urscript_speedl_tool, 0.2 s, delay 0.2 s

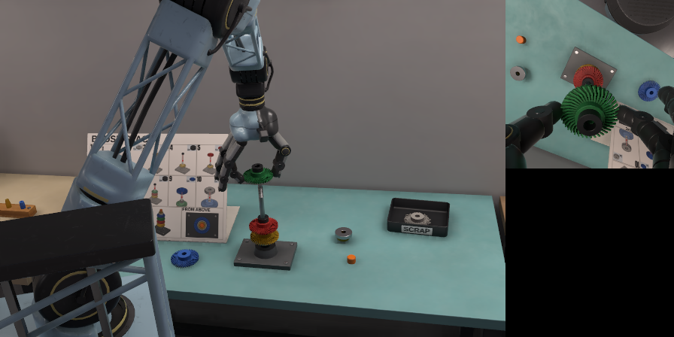R -46 720 1343, 0 100 0, -98 0 -20, 66, tips 0 -46 176, 30 94 176, 0 44 178, -30 94 176. Camera 975, -4 47 88, 100 8 0

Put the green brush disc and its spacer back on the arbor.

speedl(in_tool([-0.001, 0.000, 0.004, 0.00, 0.00, 0.00]), a=5)
rq_move(169)
set_thumb([0.000, 0.000, 0.000])
set_index([0.000, 0.000, 0.000])
set_middle([0.000, 0.000, 0.000])
set_ring([0.000, 0.000, 0.000])
